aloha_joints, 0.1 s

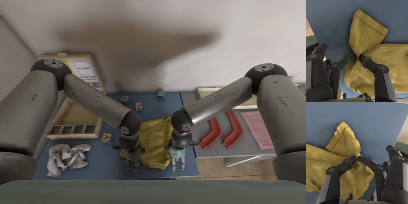R joints 86 23 -120 132 -68 -23 5, 289 -109 853, 0 -1 -100, -98 -20 0, 0, tips 0 -10 144, 23 78 145, 0 8 145, -23 77 145. L joints 88 17 -122 132 -66 -22 11, 280 88 853, 0 0 -100, 99 -17 0, 0, tips 0 11 144, 23 -78 145, 0 -6 145, -23 -78 145. Torso joints 789. Base. Head 0 52. Camera 130 0 1509, 61 0 -79, 0 -100 0
[1.540, 0.294, -2.130, 2.304, -1.148, -0.393, 0.197, 0.00, 0.000, 0.011, 0.144, 0.023, -0.078, 0.145, 0.000, -0.006, 0.145, -0.023, -0.078, 0.145, 1.508, 0.397, -2.093, 2.310, -1.194, -0.401, 0.080, 0.00, 0.000, -0.010, 0.144, 0.023, 0.078, 0.145, 0.000, 0.008, 0.145, -0.023, 0.077, 0.145, 0.789, 0.000, 0.000, 0.000, 0.000, 0.909]

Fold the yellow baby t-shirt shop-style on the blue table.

[1.570, 0.311, -2.111, 2.320, -1.159, -0.359, 0.196, 0.00, 0.000, 0.003, 0.140, 0.023, -0.079, 0.144, 0.000, 0.006, 0.139, -0.023, -0.078, 0.145, 1.536, 0.407, -2.072, 2.324, -1.206, -0.366, 0.087, 0.00, 0.000, -0.001, 0.140, 0.023, 0.078, 0.145, 0.000, -0.005, 0.138, -0.023, 0.078, 0.145, 0.789, 0.000, 0.000, 0.000, 0.000, 0.910]
